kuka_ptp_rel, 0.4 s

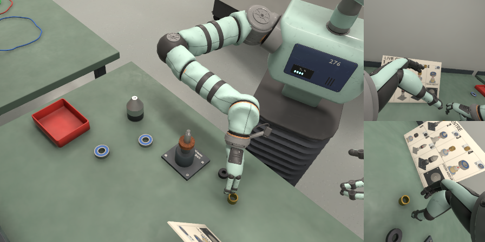R joints 83 56 -71 113 76 -81 90, 529 -100 81, 0 0 -100, 96 26 0, 45, tips 13 10 105, 20 68 106, 5 67 106. L joints 70 53 -18 102 101 -76 90, 563 97 348, 0 -84 -54, -100 5 -8, 81, tips 13 10 103, 18 -89 104, 3 -89 105. Torso joints 223. Base. Camera 993 -79 806, -61 -25 -75, -46 88 8

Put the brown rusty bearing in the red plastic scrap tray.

R: PTP_REL {A1 2.35, A2 14.74, A3 3.33, A4 8.10, A5 9.60, A6 -2.93, A7 1.81}
R: GRIP(58.2)
R: SET_thumb({thumb_x 0.0, thumb_y -0.3, thumb_z -0.9})
R: SET_index({index_x 0.0, index_y 2.0, index_z -0.4})
R: SET_middle({middle_x 0.5, middle_y 1.8, middle_z 0.0})
L: PTP_REL {A1 -0.04, A2 0.00, A3 0.04, A4 -0.07, A5 0.05, A6 0.02, A7 -0.11}
